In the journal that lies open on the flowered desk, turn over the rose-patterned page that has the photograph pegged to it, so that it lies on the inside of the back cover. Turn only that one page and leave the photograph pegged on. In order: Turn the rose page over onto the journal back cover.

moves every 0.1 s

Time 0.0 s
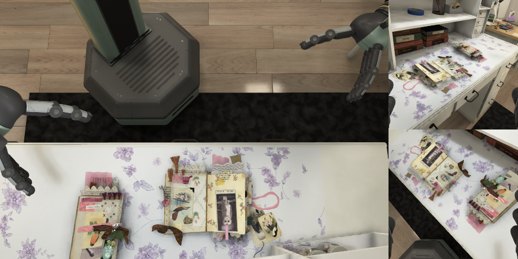C576 R440644277550580468433513427126t500425645i523574647m500574647r477574647e336580328 L574671325426520436434492574126t500576645i523426647m500426647r477426647e572623420

R500502498 L500501498
Ri500503499r500503499
Ri500511495r500511495
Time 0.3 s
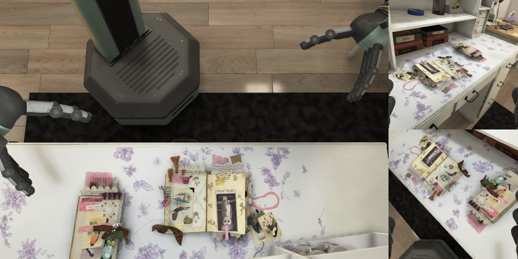C576 R440644277550580468433513427126t500425645i523575646m500574647r477575646e336580328 L574671325426520436434492574126t500576645i523426647m500426647r477426647e572623420

Ri500517491r500517491
Ri500521487r500521487
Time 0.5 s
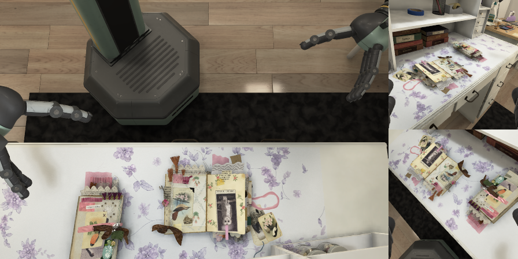C576 R440644277550580468433513427126t500425645i523586641m500574647r477586641e336580328 L574671325426520436434492574126t500576645i523426647m500426647r477426647e572623420

Ri500517489r500517489
Ri500511492r500511492
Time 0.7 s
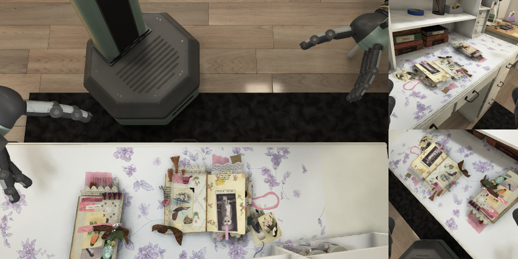C576 R440644277550580468433513427126t500424645i523598633m500574647r477598633e336580328 L574671325426520436434492574126t500576645i523426647m500426647r477426647e572623420

Ri500507494r500507494
hold
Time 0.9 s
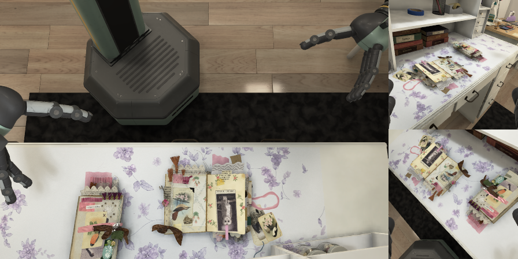C576 R440644277550580468433513427126t500424645i523601631m500574647r477601631e336580328 L574671325426520436434492574126t500576645i523426647m500426647r477426647e572623420

hold
R504503498t500504500m500496500
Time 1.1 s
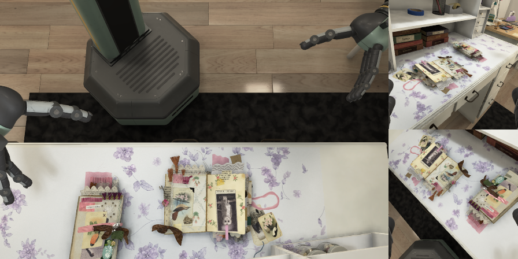C576 R440644277550580468433513427126t500424645i523602629m500574647r477602629e336580328 L574671325426520436434492574126t500576645i523426647m500426647r477426647e572623420

R510506496499501501500t500507500m500493500
R519510493499502502500t500510500m500490500
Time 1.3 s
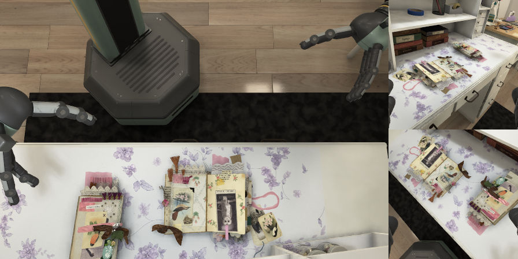C576 R443646276549581467432512427121t500429645i523602629m500568647r477602629e337581325 L574671325426520436434492574126t500576645i523426647m500426647r477426647e572623420

R527512491498503503500t500511500m500490500
R532515490497504504500t500509500m500490500
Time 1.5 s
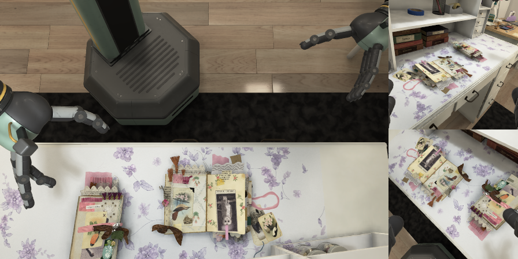C576 R449648274546581465430509429108t500436646i523602629m500561647r477602629e342585315 L574671325426520436434492574126t500576645i523426647m500426647r477426647e572623420

R536517490497504504500t500508499m500490499
R539518490497504504500t500506499m500489499
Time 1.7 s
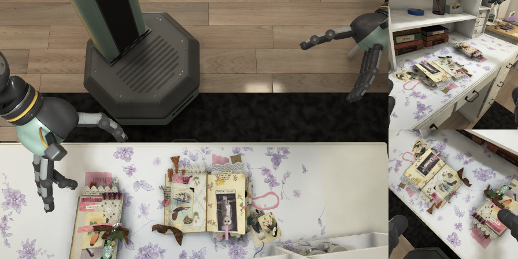C576 R458652272543582462428505431097t500440645i523602629m500555647r477602629e351593304 L574671325426520436434492574126t500576645i523426647m500426647r477426647e572623420

R539518491496504504500t500506500m500489500
R537517492496504504500t500507500m500489498e559531463
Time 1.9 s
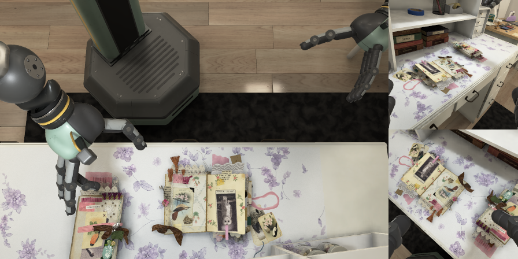C576 R466656271539582459426502433088t500443645i523602629m500549646r477602629e364604294 L574672325426520436434492574126t500576645i523426647m500426647r477426647e572623420

R534516492497504504500t500508500m500489494e555509471
R532515492497504504500t500509499m500489489e550495476
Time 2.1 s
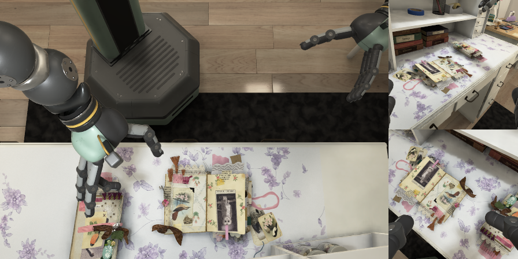C576 R474659269536582456424498435075t500447645i523602629m500540643r477602629e375606288 L574671325426520436434492574126t500576645i523426647m500426647r477426647e572623420

R533518492497503504500t500509499m500490487e553491481
R536520491497504504500t500509496m500490490e556491482
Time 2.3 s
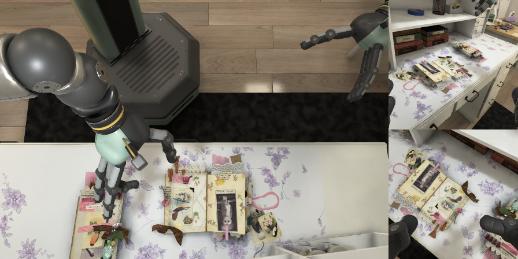C576 R481663267532582453423494437064t500452645i523602629m500533634r477602629e386605284 L574671325426520436434492574126t500576645i523426647m500426647r477426647e572623420

R538521491497504504500t500509493m500490495e560490487
R538522491497504504500t500509490m500490498e559486490
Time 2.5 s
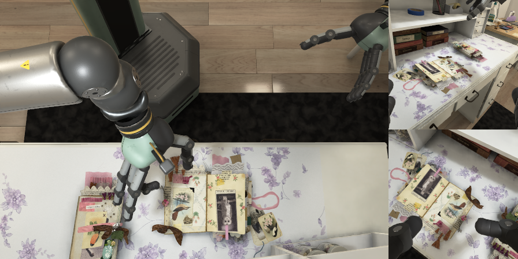C576 R490667266528582450421490440052t500459641i523602629m500528631r477602629e398603281 L574671325426520436434492574126t500576645i523426647m500426647r477426647e572623420

R537523492497504504500t500509487m500494499e560484495 L500501499
R536523492496504504500t500510490m500494499e562483500
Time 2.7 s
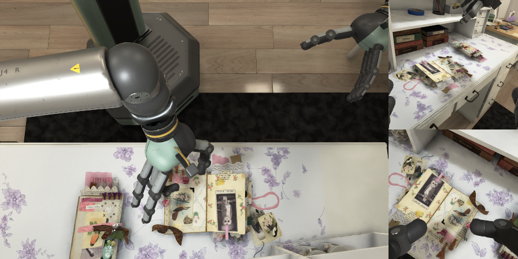C576 R498672264523581447419486443041t500465633i523602629m500524631r477602629e410599280 L574671325426520436434492574126t500576645i523426647m500426647r477426647e572623420

R535525491496504504500t500509494m500496500e563482505
R534526491497504504500t500507498e563483510
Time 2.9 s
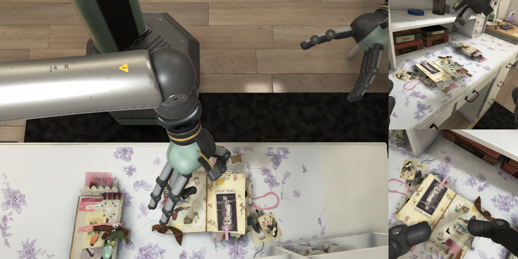C576 R506677262519580444418481446033t500470628i523602629m500521631r477602629e423595281 L574672325426520436434492574126t500576645i523426647m500426647r477426647e572623420

R532526491497504504500t500506500e558492514
R531525491497503503500t500506501e550505515
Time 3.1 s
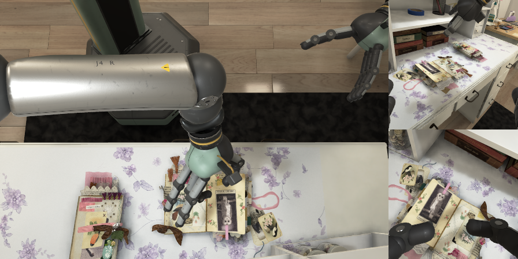C576 R513682260515579441417477449029t500473629i523602629m500520631r477602629e436593284 L574671325426520436434492574126t500576645i523426647m500426647r477426647e572622420

R527527492498503503500t500503500i500500501m500498499r500500501
R524527492498503504500t500505498i500498502m500492496r500498502
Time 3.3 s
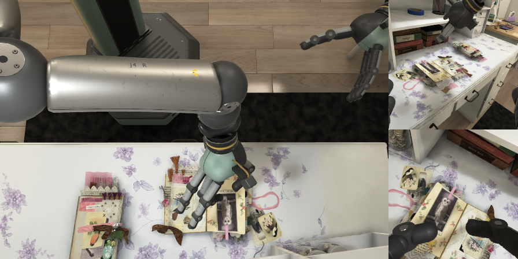C576 R517686259512579440417475451027t500475629i523603629m500520631r477603629e445597287 L574672325426520436434492574126t500576645i523426647m500426647r477426647e572623420

R521525492498503503500t500502500i500500501m500500499r500500501
R519525493498503502500t500501500m500499500
